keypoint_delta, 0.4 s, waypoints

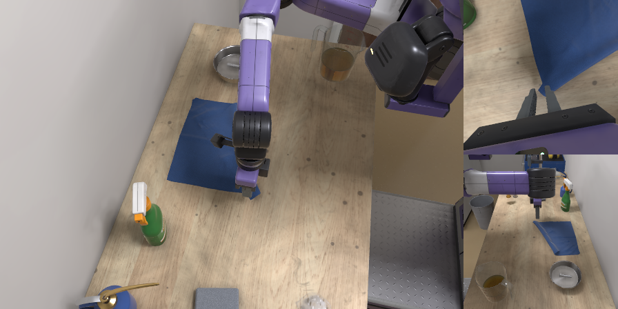R 32 898 444, 0 100 0, 20 0 98, 22. Camera 950, -1 86 52, 100 1 0

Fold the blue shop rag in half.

R507529484501502507501498516
